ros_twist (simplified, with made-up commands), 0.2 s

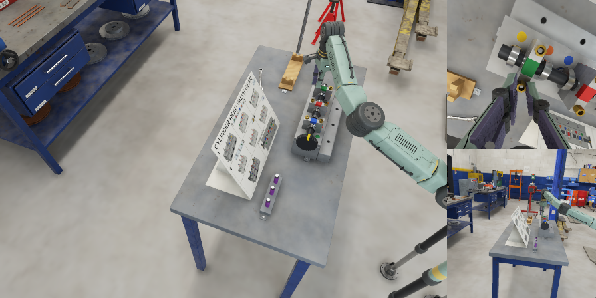R 842 -177 178, 0 0 -100, -70 71 0, 12. Base. Camera 430 861 1107, 42 -44 -80, -75 -66 -3

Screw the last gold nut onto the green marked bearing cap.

twist: {linear: {x: 0.003, y: -0.005, z: 0.000}, angular: {x: 0.00, y: 0.00, z: -2.20}}
gripper: {position: 0.007}
cmd_vel: {linear: {x: 0.000, y: 0.000}, angular: {z: 0.00}}
